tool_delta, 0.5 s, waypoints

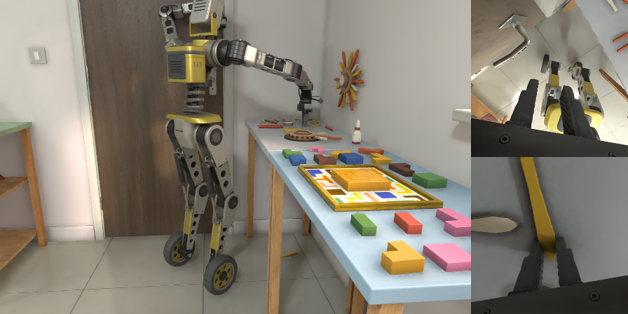R 400 303 1892, 0 100 0, 10 0 -100, 17. L -110 -155 2034, 0 100 0, 71 0 -70, 28. Base. Camera 1145, 0 26 97, 100 0 0

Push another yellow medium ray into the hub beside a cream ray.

R498515464500500491497 L500500500500500500500
